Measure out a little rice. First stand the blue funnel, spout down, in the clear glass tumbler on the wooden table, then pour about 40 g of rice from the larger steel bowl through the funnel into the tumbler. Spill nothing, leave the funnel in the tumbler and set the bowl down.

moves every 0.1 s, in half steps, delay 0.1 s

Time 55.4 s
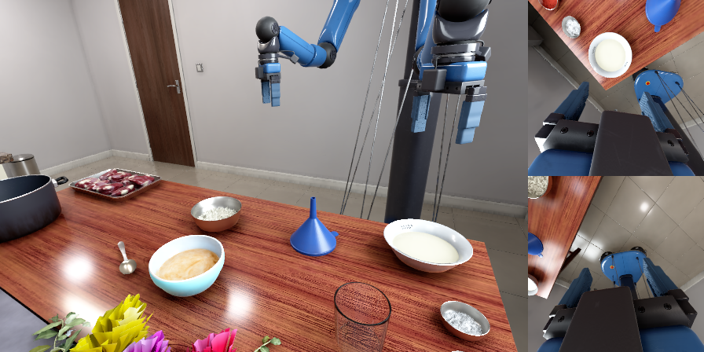C521 R503530503500600500472500596094e559493556 L582536387500600500472500596094e613502456

hold
E497490
E489466
E480440
E475427
E478436
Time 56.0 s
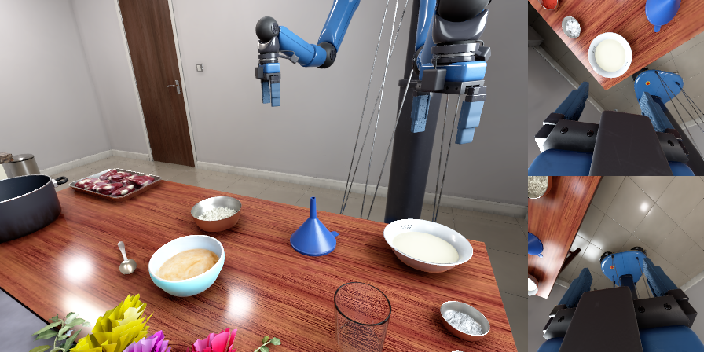C521 R503530503500600500472500596094e559493556 L582536387500600500472500596094e613502456

hold
hold
R500500500
L500500500
hold
hold
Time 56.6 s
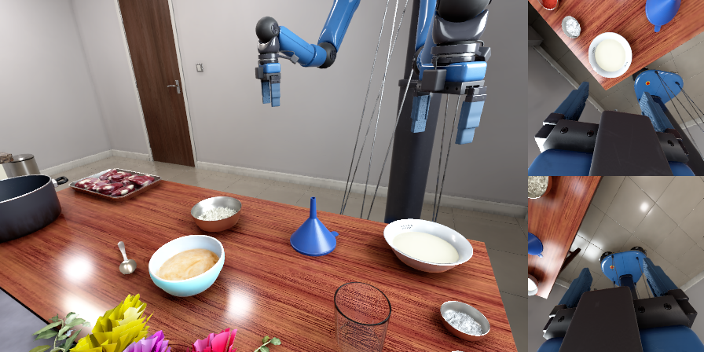C521 R502531503500600500472500596094e559493556 L582536387500600500472500596094e613502456

hold
R504494488497496502500 L497490502499502506500
R507488475496492505497 L492480503496504512495
R509482467493490507500 L490472502495506518500
R510478459491488509494 L488464504496510522491
R514476446490484510500 L483458504494512526500
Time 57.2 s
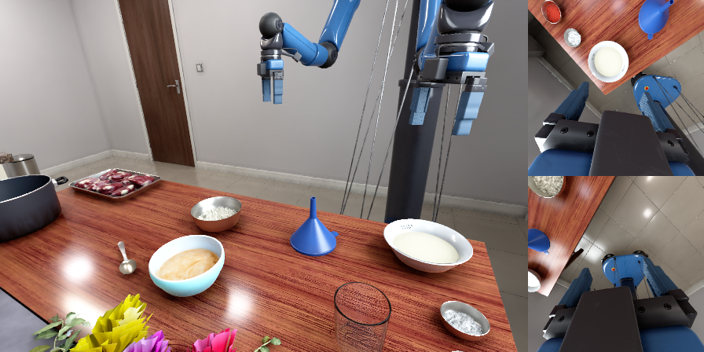C521 R504528497496600496466503594094e560492554 L580531387489599498476500597094e614502457

R513472439488482511500 L482454505494510529488
R516468435488482514500 L480452507495510531500
R514466434486482515495 L480452507495512531496
R516468432485480513500 L482450505495512531500
R517468434486480512497 L482450505495512531496
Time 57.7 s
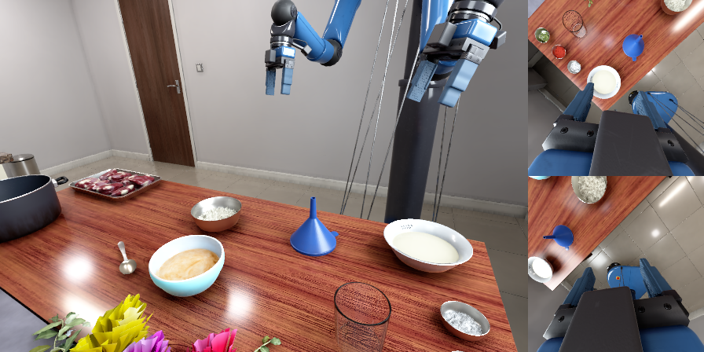C521 R508519477485597481447509585083e563490548 L574516389459591495488500599077e618503458

R516466432488480514500 L480450507493512532500
R516466432486480515497 L480448507493512532496
R518468431485480513500 L482448505495512531500
R518468431486480512497 L483448507494512529496
R516466432488480514500 L483446507493512532500
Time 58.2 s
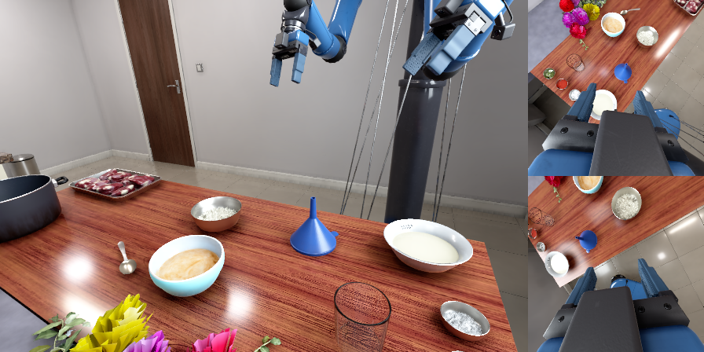C521 R513510458478591465431511572074e565487541 L569502391434575496499505600065e621503458

R519466433486480515497 L481446508493512532496
R519466433485480513500 L481448508495512531500
R519466433485480513500 L483446507495512531496
R516464432485480513500 L483446507493512532500
R519466433486480512495 L484446509493512532496
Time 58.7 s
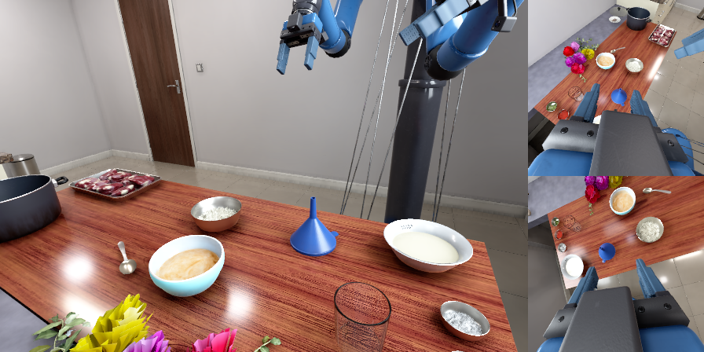C521 R518500439475582449417509555071e567482534 L564487393414551501508512599057e623503457

R519466433488482514500 L485446510495510531500
R519466433486482515497 L484446509495512531495
R517466437486480512500 L486448508493512532500
R519468440488482511497 L487448509494510529496
R516472447488484511500 L489452508494510526500
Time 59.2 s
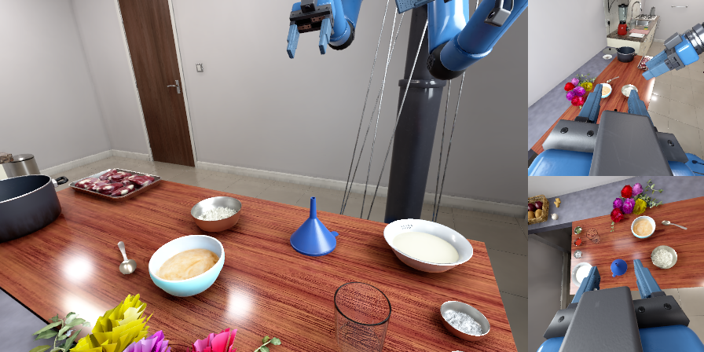C521 R523491420476573435408504539060e568476527 L560472395403525508514521597044e623503456

R512476455490486510500 L490456507496510525500
R511480463491488509500 L492464506497508520500
R509484471495492506500 L495474506496506515500
R505492487497496502500 L498486504
hold
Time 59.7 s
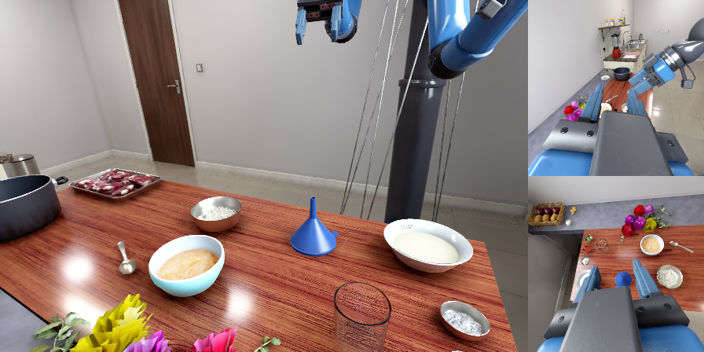C521 R526486411478567429404500529060e568472523 L558464396401509514516527595044e623502455

hold
hold
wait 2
R500504500 L500504500
R500510500e500512500 L500510500e500512500
R501518502e500520500 L500518500e500522500
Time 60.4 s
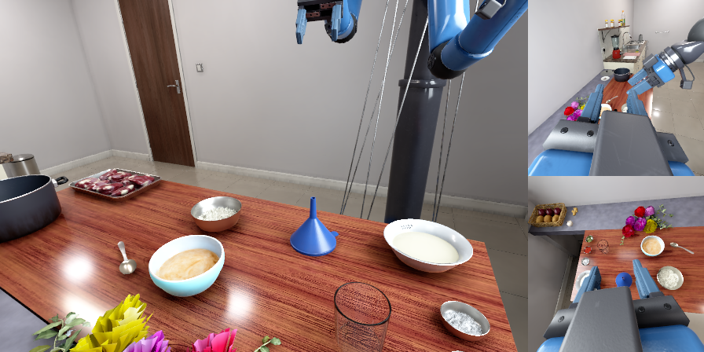C521 R526487411478566428404500529060e568472524 L558464396401509514516527595044e623502455

R500524500e500528500 L500524500e500528500
R500530500e500532500 L500532500e500534500
R500538500e500540500 L500538500e500540500
R500544500e501544502 L500544500e500542503
R500552500e501544502 L500550500e500544507
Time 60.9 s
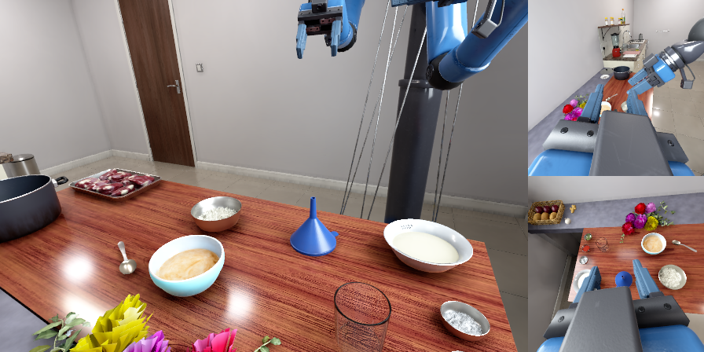C521 R526495411478566428404500529060e568480524 L558472396401509514516527595044e623511455

R500548500e501542502 L501548502e501542504
R501540502e500542500 L501540502e501540502
R501540502e500540500 L501540502e501540502
R500538500e500540500 L500538500e500540500
R500538500e500540500 L500538500e500540500
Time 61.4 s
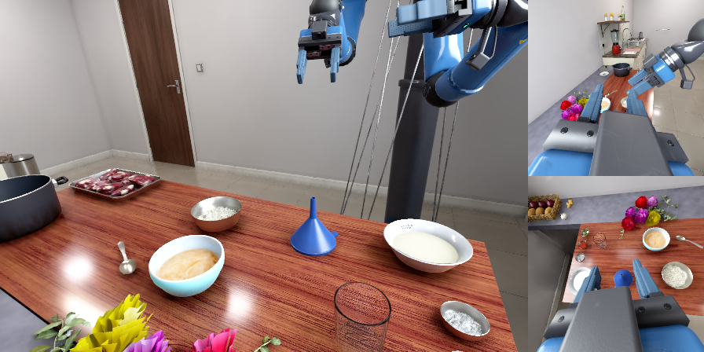C521 R526508411478566428404500529060e568492524 L558485396401509514516527595044e623522456

R500540500e500540500 L498540501e500540500
R500538500e500540500 L498538501e500540500
R500540500e500540500 L500540500e500540500
R500538500e500540500 L501538502e500540500
R501540502e500542500 L501540502e501540502
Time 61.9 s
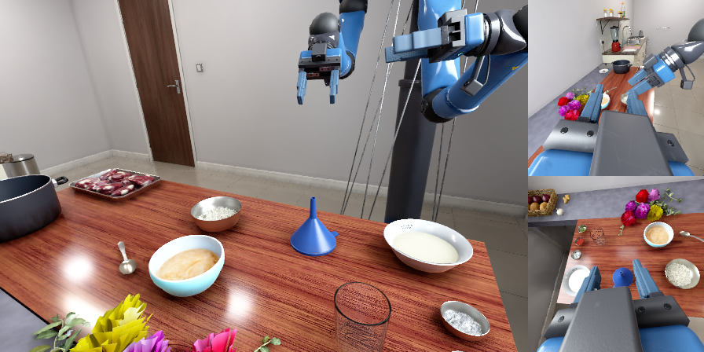C521 R526519411478566428404500529060e568503524 L558497396401509514516527595044e623534456

R501538502e500540500 L500540500e500540500
R500538500e500540500 L500538500e500540500
R500540500e500540500 L500540500e500540500
R500540500e500540500 L500538500e500540500
R500538500e500540500 L501536502e500540500
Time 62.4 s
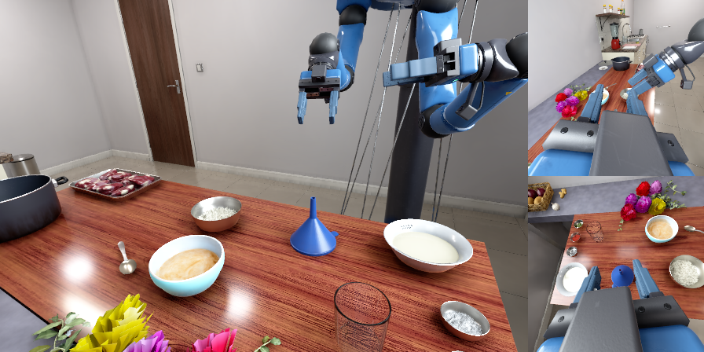C521 R526530411478566428404500529060e568515524 L558508396401509514516527595044e623545456

R500538500e500540500 L501538502e500540500
R501538502e500540500 L500538500e500540500
R501538502e500540500 L500540500e500540500
R500540500e500540500 L500540500e500540500
R498538501e500540500 L500538500e500540500
